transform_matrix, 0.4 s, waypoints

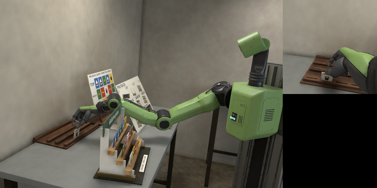R 766 -413 85, 51 11 -85, 57 -78 25, 0, tips 20 41 124, 21 67 125, 5 35 76, -9 33 67. Base. Camera 983 780 552, -41 -88 -23, -91 41 7
matrix: 0.640 0.573 0.512 0.766 0.614 -0.782 0.107 -0.413 0.462 0.246 -0.852 0.085; gripper: 0.000; thumb: 0.020 0.041 0.124; index: 0.021 0.067 0.125; middle: 0.005 0.035 0.076; ring: -0.009 0.033 0.067
base: 0.000 0.000 0.000

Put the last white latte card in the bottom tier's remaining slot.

matrix: 0.641 0.571 0.513 0.764 0.613 -0.783 0.107 -0.413 0.463 0.246 -0.852 0.081; middle: 0.005 0.034 0.077; ring: -0.009 0.032 0.067
